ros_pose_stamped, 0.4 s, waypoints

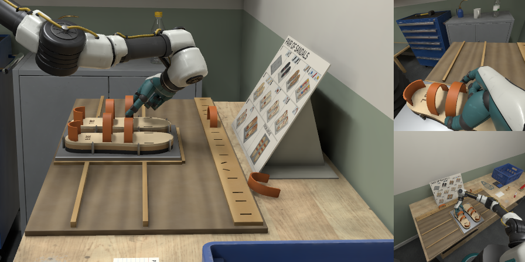R 331 -447 91, -43 53 -73, 77 64 1, 49, tips 16 4 124, 15 91 126, 7 45 63, -10 42 56, -22 42 51. Base. Camera -905 -1533 525, 78 55 -29, 58 -81 3
pose: {position: {x: 0.3307, y: -0.4474, z: 0.0914}, orientation: {x: -0.394, y: -0.843, z: -0.158, w: 0.331}}
gripper: {position: 0.0488}
thumb: {thumb_x: 0.0158, thumb_y: 0.0042, thumb_z: 0.1244}
index: {index_x: 0.0152, index_y: 0.0907, index_z: 0.1258}
middle: {middle_x: 0.0066, middle_y: 0.0452, middle_z: 0.0627}
ring: {ring_x: -0.0099, ring_y: 0.0419, ring_z: 0.0561}
little: {little_x: -0.0219, little_y: 0.0420, little_z: 0.0506}
base: {forward: 0.0000, left: 0.0000, turn_left: 0.000}

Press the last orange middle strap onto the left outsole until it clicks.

pose: {position: {x: 0.3309, y: -0.4484, z: 0.0826}, orientation: {x: -0.394, y: -0.843, z: -0.159, w: 0.331}}
gripper: {position: 0.0338}
thumb: {thumb_x: 0.0164, thumb_y: 0.0220, thumb_z: 0.1237}
index: {index_x: 0.0160, index_y: 0.0742, index_z: 0.1261}
middle: {middle_x: 0.0066, middle_y: 0.0445, middle_z: 0.0632}
ring: {ring_x: -0.0104, ring_y: 0.0413, ring_z: 0.0569}
little: {little_x: -0.0212, little_y: 0.0412, little_z: 0.0509}
base: {forward: -0.0001, left: 0.0000, turn_left: 0.000}
